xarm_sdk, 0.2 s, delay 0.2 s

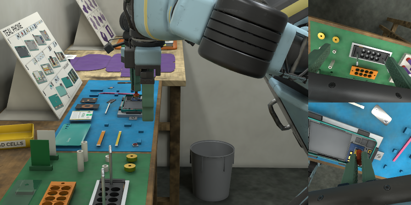R 466 -357 55, -1 -1 -100, 53 -84 1, 9. L 395 238 182, 1 -1 -100, -4 100 -1, 110. Base. Camera 346 1180 477, 4 -95 -29, -100 -4 0
right.set_servo_cartesian([465.7, -357.3, 55.2, 179.6, 0.7, 32.3])
right.set_gripper_position(72)
left.set_servo_cartesian([395.3, 238.2, 182.0, -179.7, 0.4, -177.8])
left.set_gripper_position(850)
base.move(0.0, 0.0, 0.0)

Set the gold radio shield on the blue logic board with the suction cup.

right.set_servo_cartesian([466.8, -356.5, 50.7, 179.6, 0.7, 31.9])
right.set_gripper_position(0)
left.set_servo_cartesian([395.4, 238.3, 181.9, -179.7, 0.4, -177.8])
base.move(0.1, 0.1, 0.0)
